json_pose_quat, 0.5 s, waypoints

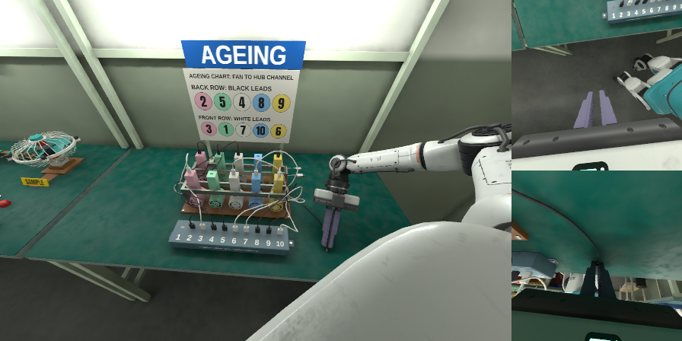R 239 -376 17, -48 52 -70, -74 -68 0, 7. L 329 292 341, 0 0 -100, -56 -83 0, 14. Base. Head -31 42. Camera 141 -43 564, 63 -39 -67, -52 -85 0
{"right": {"position": [0.239, -0.376, 0.017], "rotation": [0.156, -0.845, 0.371, 0.352], "gripper": 0.007}, "left": {"position": [0.329, 0.292, 0.341], "rotation": [0.000, 0.957, -0.291, 0.001], "gripper": 0.014}, "base": [0.000, 0.000, 0.000], "head": [-0.546, 0.735]}

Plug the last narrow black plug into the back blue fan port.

{"right": {"position": [0.238, -0.377, 0.025], "rotation": [0.154, -0.846, 0.371, 0.351], "gripper": 0.000}, "left": {"position": [0.329, 0.292, 0.340], "rotation": [0.002, 0.956, -0.294, 0.007]}, "head": [-0.547, 0.735]}
